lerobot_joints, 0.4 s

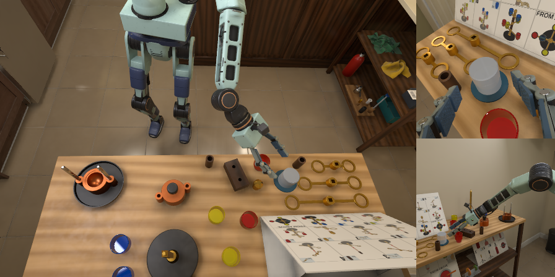R joints -66 69 -43 80 127 47 69, 563 583 85, 31 76 -57, 92 -38 0, 80. Torso joints 422. Camera 900 365 774, -48 -3 -88, -18 98 7
{"j1.pos": -65.9, "j2.pos": 68.8, "j3.pos": -43.1, "j4.pos": 80.2, "j5.pos": 127.4, "j6.pos": 47.3, "j7.pos": 68.5, "grip.pos": 58, "t1.pos": 421.5}

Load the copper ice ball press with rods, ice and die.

{"j1.pos": -63.6, "j2.pos": 75.6, "j3.pos": -42.0, "j4.pos": 68.0, "j5.pos": 126.2, "j6.pos": 42.8, "j7.pos": 74.0, "grip.pos": 58, "t1.pos": 421.3}
